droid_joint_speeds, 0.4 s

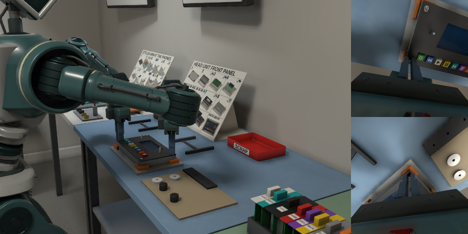R joints 73 48 -84 108 -103 87 99, 430 -198 52, 0 0 -100, -64 -77 0, 8. L joints 93 20 -109 110 87 -72 -99, 366 30 52, 0 0 -100, -16 -99 0, 8. Torso joints 388. Base. Camera -311 -1129 507, 61 75 -27, 78 -63 0

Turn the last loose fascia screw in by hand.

[-0.04, -0.01, 0.07, 0.01, -0.02, 0.04, 2.08, 1.00, 0.04, -0.01, -0.03, 0.00, 0.03, 0.03, -2.09, 1.00, -0.005, 0.000, 0.000, 0.000]
